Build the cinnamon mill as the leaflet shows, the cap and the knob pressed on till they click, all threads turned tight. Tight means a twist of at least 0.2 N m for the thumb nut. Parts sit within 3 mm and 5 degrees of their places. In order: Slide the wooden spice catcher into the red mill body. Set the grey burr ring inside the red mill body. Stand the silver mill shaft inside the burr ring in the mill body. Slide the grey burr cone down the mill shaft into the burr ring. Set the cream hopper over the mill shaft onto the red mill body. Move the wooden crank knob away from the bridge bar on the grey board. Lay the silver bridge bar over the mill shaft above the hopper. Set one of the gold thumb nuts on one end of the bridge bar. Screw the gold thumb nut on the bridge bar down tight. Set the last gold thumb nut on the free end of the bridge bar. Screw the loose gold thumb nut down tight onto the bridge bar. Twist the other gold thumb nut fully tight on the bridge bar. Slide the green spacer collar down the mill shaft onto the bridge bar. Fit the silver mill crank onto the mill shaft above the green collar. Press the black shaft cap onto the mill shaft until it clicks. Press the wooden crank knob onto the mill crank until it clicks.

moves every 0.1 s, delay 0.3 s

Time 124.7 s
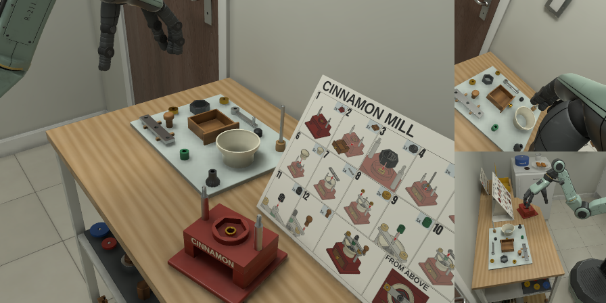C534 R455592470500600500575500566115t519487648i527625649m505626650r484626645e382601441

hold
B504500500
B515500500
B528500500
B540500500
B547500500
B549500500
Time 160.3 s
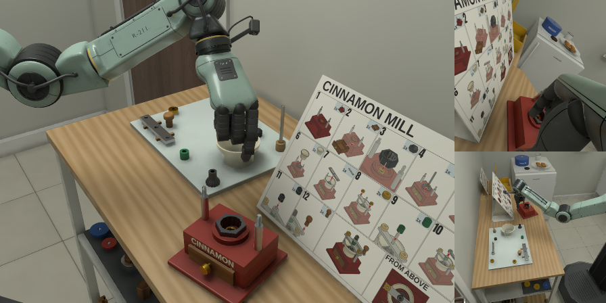C534 R503625446500600500538500408036t519519649i520596650m508553590r487548579e409601465

R512495531501482500500t500509500i500495500
R514496527500482500500t500503500i500495500
R515496525500482499500t500503500i500496500
R515496524501482499500t501503499i501495499m500500499
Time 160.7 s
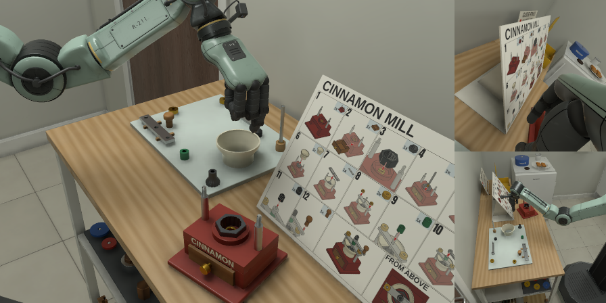C534 R507623463500600500563500422018t519530649i520582650m508552590r487548579e408602471

R516497523501482500500t500501500i500499500m500500501
R516496523501482500500t500502499i500497499m500500501
R516496523501482499500t500509498i501490498m500500497r500500498
R516496523501482499500t500501500i500499500m500500499r500500501
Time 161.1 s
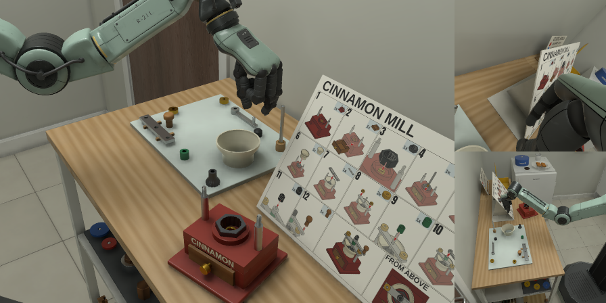C534 R514621475500600500582500443011t520535648i521577650m508552589r487548579e409599473

R515497523500482499500t501506499i501495499m500500498r500500499
R516496523500482499500t500495501i499506501m500500502r500500501
R516497523501482499500i499505501
R515496522501482499500
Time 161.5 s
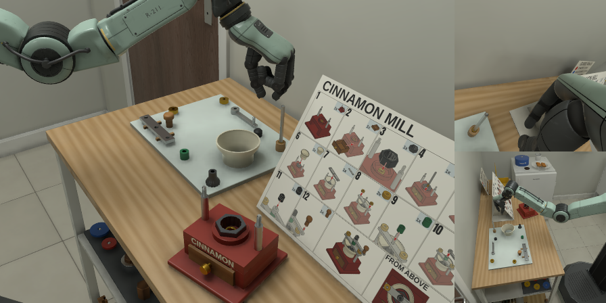C534 R521620485499600500595501468005t520539647i521573649m508552588r487548579e412594475

R513497519501484500500t500498501
R510497514501488500500
R507498509501492499500
R504499504
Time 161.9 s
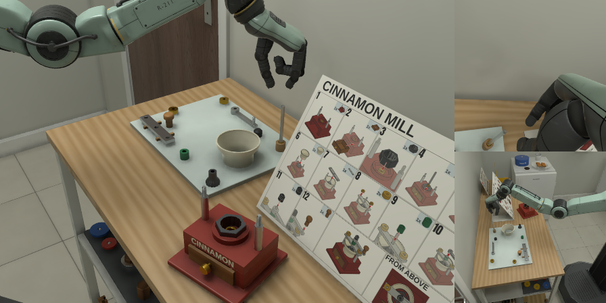C534 R527618496500600500600500496010t520535648i521577650m508552590r487548579e416586476

R501500501
R500500500500500500500
hold
hold
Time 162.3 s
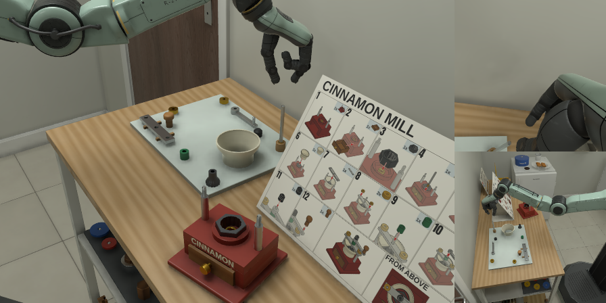C534 R530618499500600500600500506011t520535649i521577650m508552590r487548579e418581476

R500506500
R500514500
R500523500
R500530500
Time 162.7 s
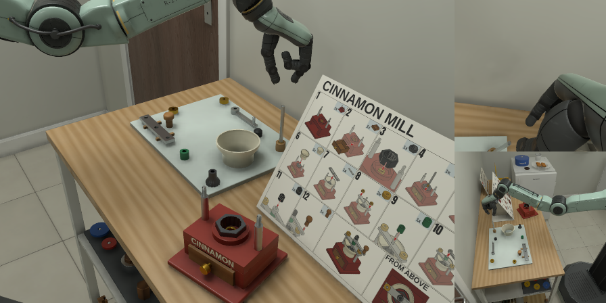C534 R530618499500600500600500506011t520535649i521577650m508552590r487548579e418580476

R499531500
R499528500
R500522500
R500514500
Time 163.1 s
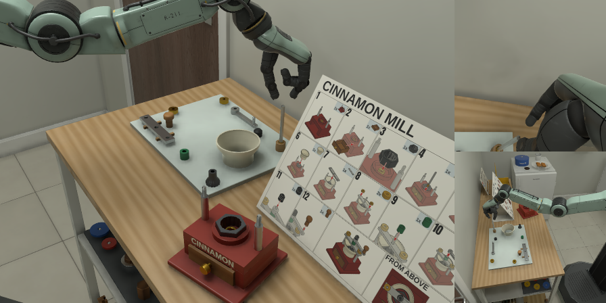C534 R530629499499600500600501506011t520535649i521577650m508552590r487548579e417583476

R500506500
hold
hold
hold
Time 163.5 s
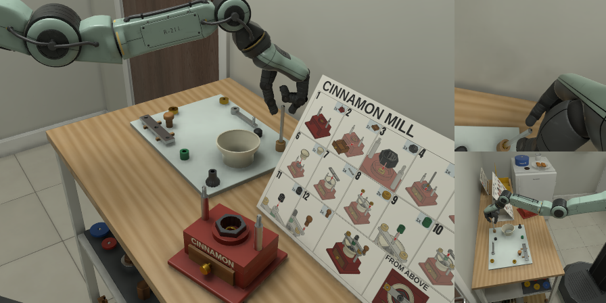C534 R530638499500600500600500506011t520535649i521577650m508552590r487548579e416586476

hold
Rt500504500i500497500
Rt500506500i500496500
Rt500506500i501496500
Rt500505500i501496500
Rt500505500i501496500
Rt500505500i500496500
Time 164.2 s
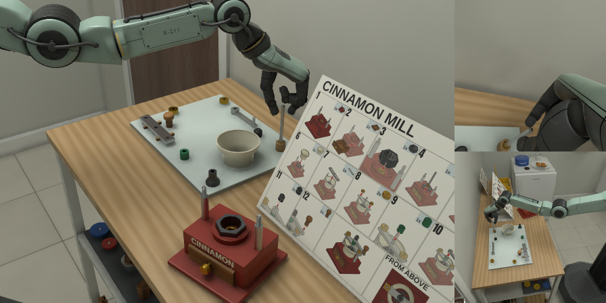C534 R530638499500600500600500506006t520538649i521575650m508552590r487548579e416586476

Rt500505500i500496500
Rt500503500i500496500
Rt500507498i501494498m500500499r500500499
Rt501514495i502487495m500500496r500500497
